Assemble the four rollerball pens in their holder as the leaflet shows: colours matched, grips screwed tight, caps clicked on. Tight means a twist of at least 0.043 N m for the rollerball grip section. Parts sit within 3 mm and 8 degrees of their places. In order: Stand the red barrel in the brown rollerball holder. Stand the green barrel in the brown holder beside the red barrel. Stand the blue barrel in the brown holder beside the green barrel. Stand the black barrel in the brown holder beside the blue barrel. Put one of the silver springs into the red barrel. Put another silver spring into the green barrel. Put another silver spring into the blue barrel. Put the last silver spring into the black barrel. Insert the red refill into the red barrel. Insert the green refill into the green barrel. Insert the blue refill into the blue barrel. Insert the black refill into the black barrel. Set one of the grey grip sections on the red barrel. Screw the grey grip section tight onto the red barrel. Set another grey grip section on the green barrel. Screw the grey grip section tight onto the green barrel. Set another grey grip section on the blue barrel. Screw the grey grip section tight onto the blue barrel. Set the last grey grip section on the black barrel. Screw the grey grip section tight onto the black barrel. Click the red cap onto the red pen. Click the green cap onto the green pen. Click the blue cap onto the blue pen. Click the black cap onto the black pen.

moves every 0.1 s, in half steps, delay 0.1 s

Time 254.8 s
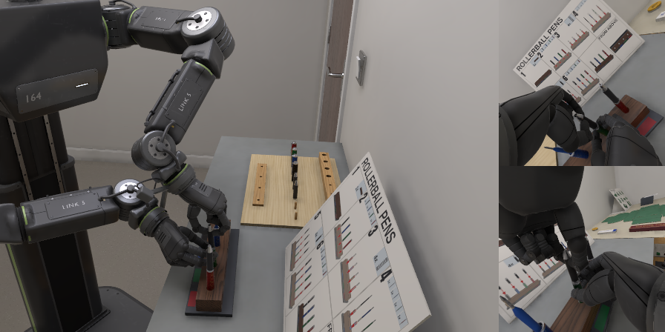C528 R481638414583553517520500402008t513529605i519549605m506549605r492533549l482533544e374607396 L482626414508600501402508519002t515472590i515453592m506462552r491464547l482465543e476542478

Lt500502500i500496500m500500502
Lt500503500i500495500r500501502l500501502
Lt500503500m500500502r500501502
Rt500518493r500501499l500501499 Lt501502500m500500502l501501502
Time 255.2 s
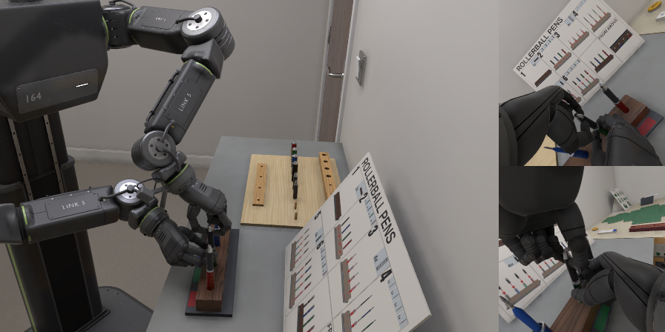C528 R481638414583553517520500402008t513529605i519549605m506549606r491534548l482534544e374607396 L482626414508600501402508519007t515475590i515449592m506462554r491465549l481466545e476542478

Li499499500r500500502
Lt501499500i500501500m500500502
Lt500496499i500506499l500500501
Lt500489497i502512496
Lt500486495i502514494
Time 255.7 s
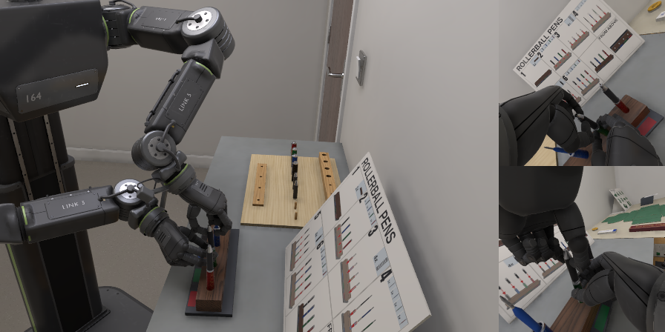C528 R481638414583553517520500402008t513529605i519549605m506549606r492535548l482535543e374607396 L482626414508600501402508519003t516473590i515453591m506462557r491465551l482466546e476542478

Rr500501499 Lt498488495i502512494
Lt498488495m500500501r500500501
Lt499488494
Lt500487494l501500501
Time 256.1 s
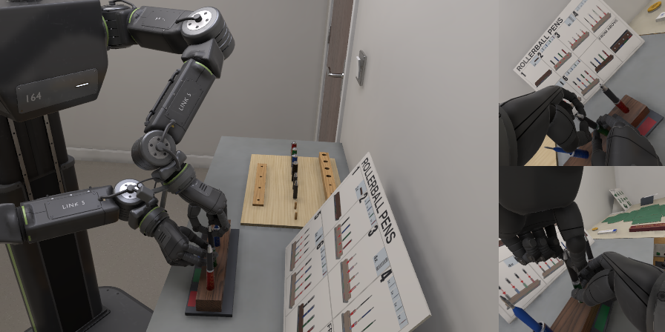C528 R481638414583553517520500402008t513529605i519549605m506549606r492536547l482535543e374607396 L482626414508600501402508519002t513472590i518453592m506462558r491465551l482466546e476542478

Li500512493
Lt501486494i499513493
hold
hold
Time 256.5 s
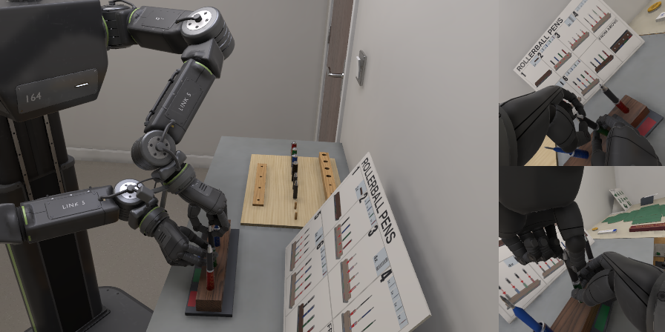C528 R481638414583553517520500402008t513529605i519549605m506549606r492536547l482535543e374607396 L482626414508600501402508519001t511471591i520454593m506462558r491465552l482466547e476542478

hold
Lt498499499i502501499
Lt496501499i503498499
Lt496502499i504497499
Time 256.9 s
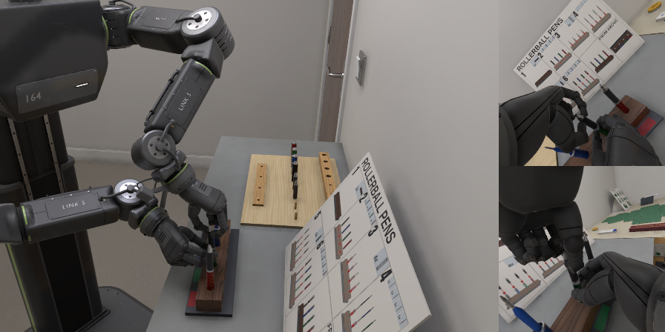C528 R481638414583553517520500402008t513529605i519549605m506549606r492536547l482535543e374607396 L482626414508600501402508519000t508471590i522454592m506462558r491465552l482466547e476542478

Lt499503500i500496500
Lt504503500i496496500
Lt508503500i492496500
Lt509502500i493497500
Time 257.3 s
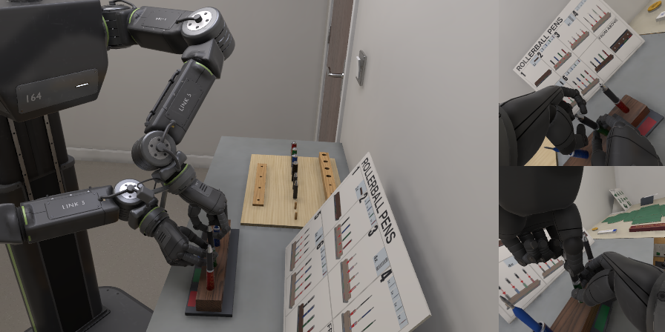C528 R481638414583553517520500402008t513529605i519549605m506549606r492536547l482535543e374607396 L482626414508600501402508519006t512474590i518449592m506462558r491465552l482466547e476542478

Lt506499499i496502499
Lt503492498i500509497
Lt501487496i502514495
Rt499517493m499490495 Lt499487496i502513495
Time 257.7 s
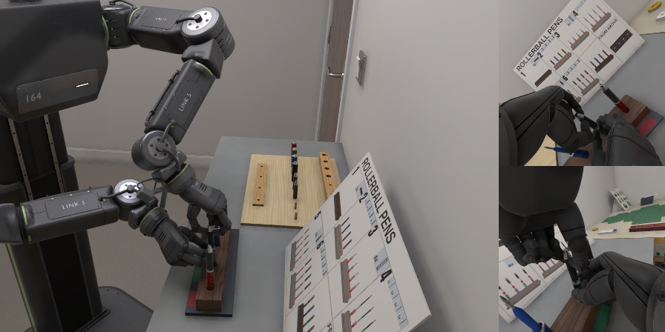C528 R481638414583553517520500402008t513529605i519549605m506549606r492536547l482535543e374607396 L482626414508600501402508519002t516472590i517453591m506462558r491465552l482466547e476542478

hold
hold
R496500500 Lt501487494i502512493
Li502512492
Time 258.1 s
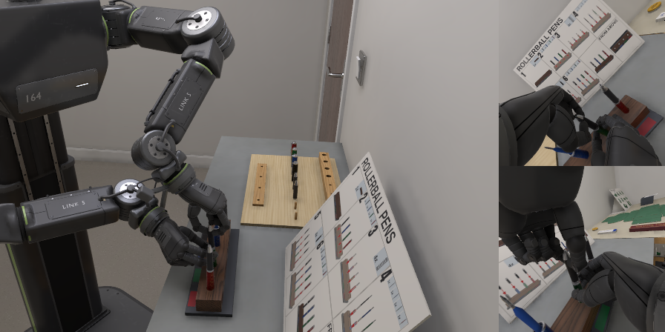C528 R481638414583553517520500402008t512529604i519549605m506549605r492536547l482535543e374607396 L482626414508600501402508519002t513472591i515453592m506462558r491465552l482466547e476542478

Lt501486493
Li501512493
hold
Lt502486494i498512493
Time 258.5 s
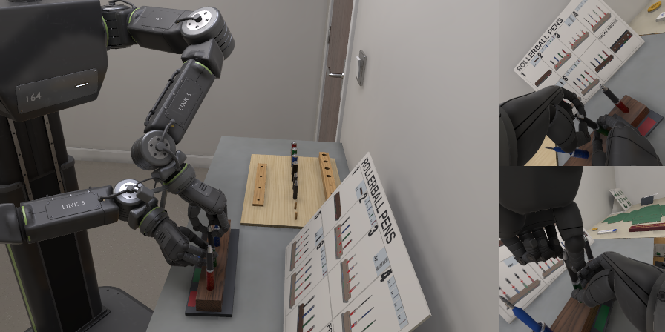C528 R481638414583553517520500402008t512529604i519549605m506549605r492536547l482535543e374607396 L482626414508600501402508519001t511471591i520454592m506462558r491465552l482466547e476542478

Lt497498500i501501500
Lt497500500i503499500
Lt496502500i503497500
Lt498503499
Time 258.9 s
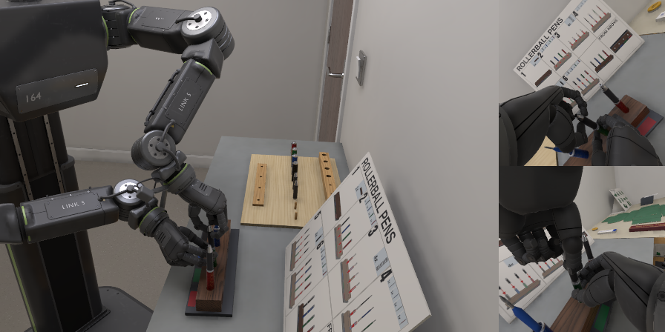C528 R481638414583553517520500402008t512529604i519549605m506549605r492536547l482535543e374607396 L482626414508600501402508519001t507471591i523454592m506462558r491465552l482466547e476542478

Lt503503500i498496500
Lt507503500i494496500
Lt509502500i491497500
Lt507500499i494500499
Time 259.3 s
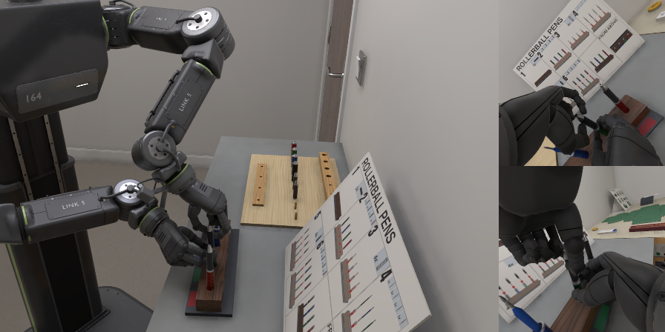C528 R481638414583553517520500402008t512529604i519549605m506549605r492536547l482535543e374607396 L482626414508600501402508519007t512475590i518449592m506462558r491465552l482466547e476542478

Lt504495498i498506498
Lt501489496i501512495
Lt501486495i502514494
Lt499488495
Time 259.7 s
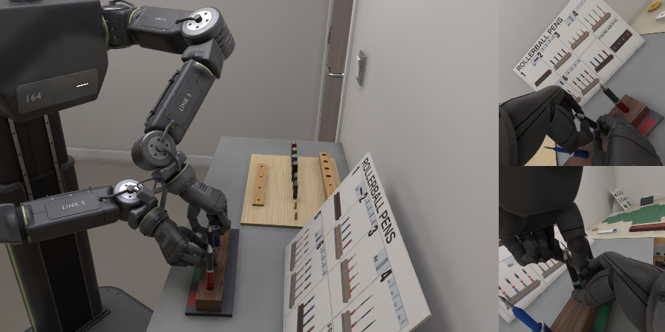C528 R481638414583553517520500402008t512529604i519549605m506549605r492536547l482535543e374607396 L482626414508600501402508519002t515472590i516453591m506462558r491465552l482466547e476542478

Lt499488495
Rt501517494i500492497 Lt499487494
Li500512493
Lt501486494
